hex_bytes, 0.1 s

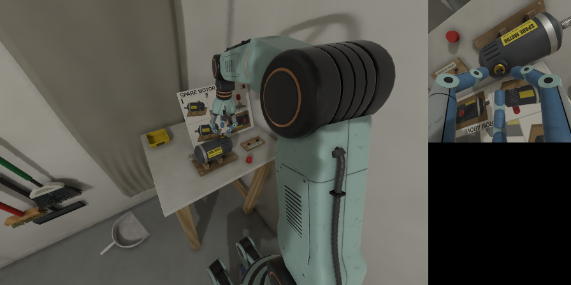R 38 386 504, 1 100 -1, -87 1 49, 39, tips 0 -27 147, 24 13 147, -24 14 147. Base. Head -32 43. Camera 559, 0 68 73, 100 0 0

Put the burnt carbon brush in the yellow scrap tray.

7FB80485F80280180ECC18008268007E17ED8008187F3800800800800800800
